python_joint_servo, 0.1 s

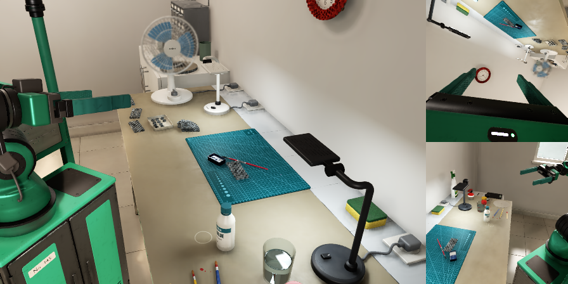R joints -65 -57 -71 137 -33 42 117, 565 -7 397, 23 95 -19, -97 21 -16, 120. Camera 1055 -487 650, -41 78 -47, 89 46 0
arm.servo_j([-1.129, -1.003, -1.240, 2.388, -0.573, 0.738, 2.043])
arm.gripper.move(0.120)

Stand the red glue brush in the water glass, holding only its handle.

arm.servo_j([-1.089, -0.845, -1.143, 2.430, -0.501, 0.550, 1.770])
arm.gripper.move(0.111)
